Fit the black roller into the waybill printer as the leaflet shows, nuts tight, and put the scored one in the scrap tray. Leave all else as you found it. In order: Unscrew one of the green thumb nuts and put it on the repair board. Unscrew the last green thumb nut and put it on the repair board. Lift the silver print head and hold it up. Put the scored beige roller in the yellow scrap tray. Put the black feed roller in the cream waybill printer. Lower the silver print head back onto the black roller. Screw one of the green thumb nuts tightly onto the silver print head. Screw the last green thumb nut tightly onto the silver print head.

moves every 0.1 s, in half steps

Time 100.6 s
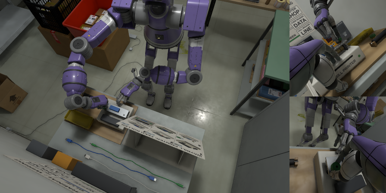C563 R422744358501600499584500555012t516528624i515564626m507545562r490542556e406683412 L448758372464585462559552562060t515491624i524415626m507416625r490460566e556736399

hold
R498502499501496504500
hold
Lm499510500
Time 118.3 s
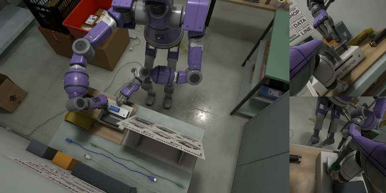C563 R422744358500600500579500561012t516528624i515564625m507545563r490542556e408682410 L448758372464585462559552562060t515491624i524415626m506416625r490460566e556736399

R498502499500516500500t500499500i500501500r500499500
R498502499498530500500t500499500i500501500r500499500 Lm500510500
R498502500500554500500t500498500i500502500
R500502500500578500500t500497500i500502500e445496564
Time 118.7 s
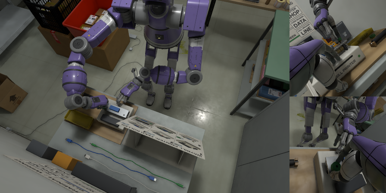C563 R422744358500600500591500540015t515526624i515567626m507545563r490542556e403683415 L448758372464585463559552561060t515491624i524415626m506415625r490460566e556736399

R498502500500588500500t501496500i500503500
R498500500500592498500t500498500i500503500m500499502r500500502 Lm500509499
R500502500500590498500m500499506r500499505e453488579
R500502498498592499500m500498507r500499505
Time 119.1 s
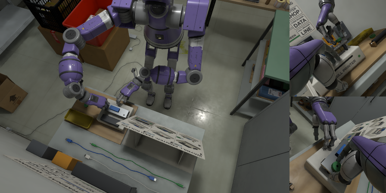C563 R422744358499600500597501476019t516523624i515570626m507544565r490542558e391681431 L448758372464585462559552562060t515491624i524415626m506416625r490460566e556736399

R500500498498592500500m499499507r500499506
R498500500500590500500m499500505r500499505
R500500500500582498500m500500502r500499504
R500500500498576499500m500501502e489476531
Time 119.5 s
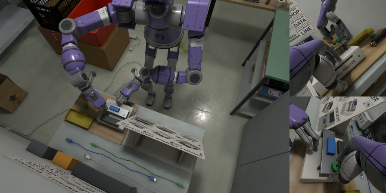C563 R422744358499600501562501422019t516523624i515571626m506543572r490540565e386677443 L448758372464585463559552562060t515491624i524415626m506416625r490460566e556736399

R502500500498558499500r500500501
R502500500498528499500
Rm500500501
hold
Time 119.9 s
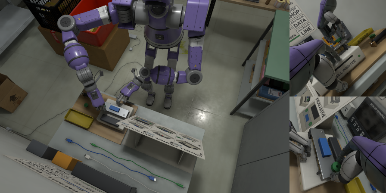C563 R422744358499600499539500408019t516523624i515571626m506544574r490540566e385675446 L448758372464585463559552562060t515491624i524415626m507416625r490460566e556736399

hold
Rt500504500i500494500 Lm500509500
R500500498502498500500
R500500498502496500500i500494500
R500500498500494500500t499503500i500498499
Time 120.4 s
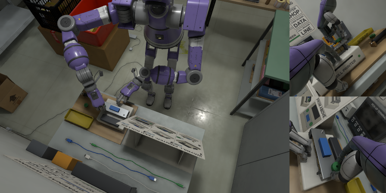C563 R422744358500600500541500409014t516526624i515566626m506543574r490540566e385675445 L448758372464585462559552562060t515491624i524415626m507415625r490460566e556736399

R500500500500486500500t499501500i500496499
R498500500500474500500t500506499i501492498m500500499r500500499
R498502499502452500500t501509498i502488497m500500497r500500497
R498502499502434500500t501510497i502487496
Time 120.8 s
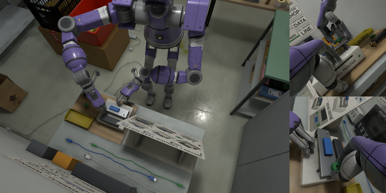C563 R422744358499600500559501419011t516528624i515565625m506543573r490540565e385676444 L448758372464585462559552562060t515491624i524415626m507415625r490460566e556736399

R500500500500424500500t500510498i502487497m500500497r500500497 Lm499510500
R500502500500412500500m500500497r500500497
R500502498500400500500m500500497
R500502498500396500500m500500497r500500497
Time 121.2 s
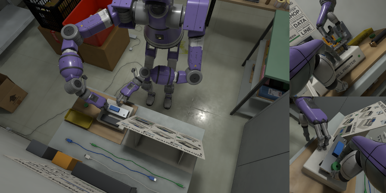C563 R422744358500600500596500471011t516528624i515565626m507544569r490540561e391681432 L448758372464585462559552562060t515491624i524415626m506415625r490460566e556736399

R500502500500394500500e554506409
R498502500500394500500t500510497m500500497r500501497
R498500499500406502500
R500498498500428502500
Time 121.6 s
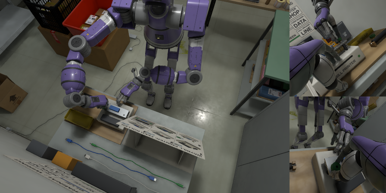C563 R422744358501600499589499545011t515528624i516564626m507544566r490541558e403683414 L448758372464585462559552561060t515491624i524415626m506415625r490460566e556736399

R498496499501456504500t501511497m500501497r500501499
R498498499501480504500
hold
Rr499501499 Lm500510499
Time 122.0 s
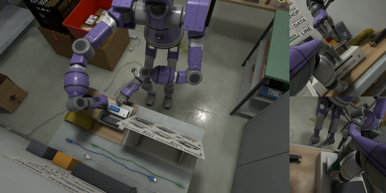C563 R422743358500600500579500562012t515528624i516564626m507545563r490542557e408682410 L448758372464585462559552561060t515491624i524415626m506415625r490460566e556736399

hold
R498500499500502500500 Lt500496500i500504500m500504500
R498496499500510500500 Lt500490500i500509500m500501500
R498492500500518500500e485490514 Lt500497500i499501500m500502500
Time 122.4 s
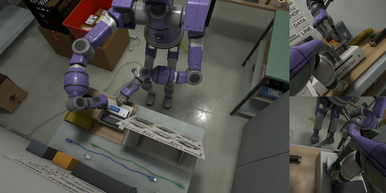C563 R422743358500600500581500559012t515528624i516564626m507545563r489543556e407682410 L448758372464585463559552562056t515487624i524417626m506415625r490460566e556736399

R500488500500528500500e478488520 Lt500495500i499502500m500505500r500500498
R500484498500534500500e475490526
R498480499500536500500e472490529 Lm500505500r500500498
R492478502500536500500 L502508500
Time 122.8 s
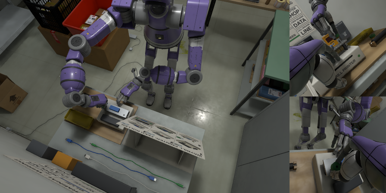C563 R422739358499600500592501539012t515528624i516564626m507545563r489543556e402680416 L448758372464585463559552562052t515483624i524417626m506415625r490460564e556736399

R479484507500536498500 L502490500507496494500r500500499
R463490509500536498500 L500466498508490492500
R452498513500538500500 L495444495510486491500t500496500i500505500m500507500e460482481
R450502516500536500500 L491436488512484489500t500494499i500506499m500506499e449474475
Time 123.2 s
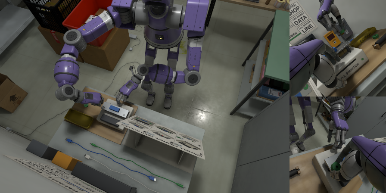C563 R415737359499600500599501512012t515528624i516564626m507545563r489543556e395679424 L448752372470589465557546568047t515482624i523420626m506420625r490460564e551735397

R454510515500536498500 L483438473517480486500t500499500i500503500m500502501r500500502e432470475
R462518511500536498500t502511497 L477442462521478485500t499500500i500505500m500504501e421464478
R469528509500536500500 L473448457523478484500t501481496i499510499m500509499r500500501e419458478
R477536507500536500500 L471458456523480484500t500501500i500501500m500501500e425442470
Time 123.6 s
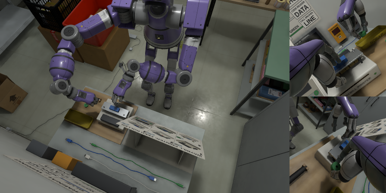C563 R406740362500600500599500485012t516528624i516564626m507545563r489543556e390680433 L444740365484596476550529582035t515477624i523427625m506426625r490460565e536727392

R481544507500536500500 L470480452525482484500t500503500i501500500m500501500r500500501e438430463
R481544507500538500500 L471492447523484486500m500497501e450426463
R483546506500536500500 L480502458518488490500e467440473
R483544506498536500500 L487502472513492495500e479458482
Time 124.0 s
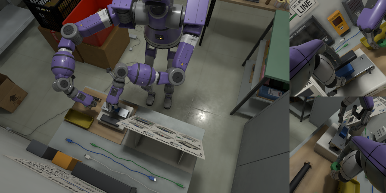C563 R402750363500600500591500458012t517528624i516564626m507545563r489543556e387683440 L439738355496600491542510590037t515479624i524427625m506427625r490460566e525712384

R483542508498536500500 L495500487e492480492
R485540508500536500500 L499500496
R492534502500536500500
R498532500500534500500
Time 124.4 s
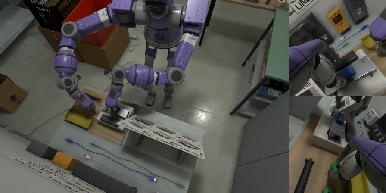C563 R399758364500600500576500435012t517528624i516564626m507545563r489543556e386685445 L438738354497600494540507591038t515479624i524427625m506427625r490460566e524710383

R498526500500530500500
R500524502500526500500
R500522500498516500500
R500518500498508500500
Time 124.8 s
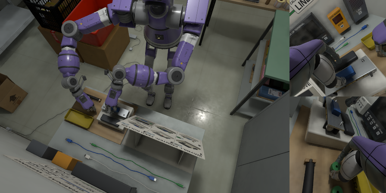C563 R399764364500600500563500422012t517528624i516564626m507545563r489543556e385685448 L438738354497600494540507591038t515480624i524427625m506427625r490460566e524710383

R500510500
hold
hold
hold
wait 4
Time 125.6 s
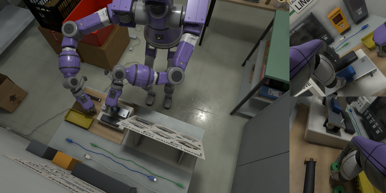C563 R399765364500600500562500421012t517528624i516564626m507545563r489543556e385686448 L438738354497600494540507591038t515480624i524427625m506427625r490460566e524710383

Rt500507498i501493498 L500510500
R500498500t500502500i500498500 L498520499500500498500e503496497
R500494500502506500500t500499500i500501500 L500524498e504492493
R500488500502514500500t500499500i500501500 L500520500e505494495
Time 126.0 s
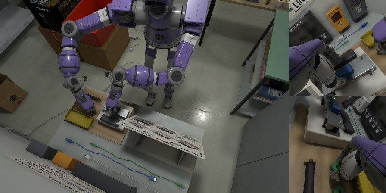C563 R399764364500600501559500419014t516526624i515566626m507545563r489543556e385686448 L438742354498600494540507591038t515480624i524427625m506427625r490460566e524709383

R500482502500524502500t500498500i500502500 L500520500e505498495
R500476502498530500500t500498500i500502500e492474520 L500516500e503496495
R499470506493530497500t500494500i500507500m500499503r500499502 L500510500e503498497
R498464511487528497500t499495500m500500506r500499505
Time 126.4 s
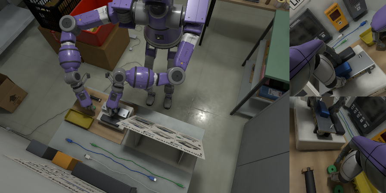C563 R399758365500600497541497409019t516523624i515570626m507544564r489542557e383681453 L438745354498600494540507591038t515480624i524427625m506427625r490460566e525709382

R498464519485528495500t499497500m500500506
R499460521482526494500m500500506r501499506
R501460520480524492500m500500505r501499505
R500464518480524494500m500499504r501499505
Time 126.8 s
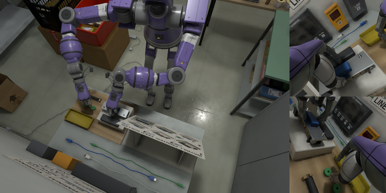C563 R399750369503598483522482404023t516521624i515573626m507544572r490541564e382678466 L438745354498600494540507591038t515480624i524427625m506427625r490460566e525709382

R501472514486520495500m500500503
R500480510491512496500
R499490504495506497500
hold
